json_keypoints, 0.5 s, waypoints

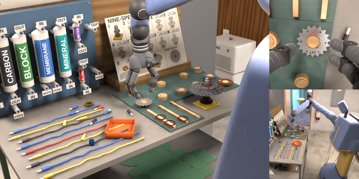R 777 -314 899, 0 0 -100, 20 98 0, 57, tips 0 -42 177, 15 37 178, -15 37 178. Camera -172 675 1521, 65 -64 -41, -72 -69 -5
{"arm": {"points": [777.1, -314.3, 1018.7, 768.8, -352.0, 898.8, 784.3, -276.8, 898.7], "thumb": [0.0, -42.4, 176.6], "index": [15.2, 36.8, 178.2], "middle": [-15.2, 37.1, 178.0]}}

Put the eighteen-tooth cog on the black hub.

{"arm": {"points": [775.7, -312.8, 990.7, 767.5, -350.5, 870.8, 782.8, -275.5, 870.6], "thumb": [0.0, -42.0, 176.6], "index": [15.2, 36.4, 178.1], "middle": [-15.2, 36.7, 177.9]}}
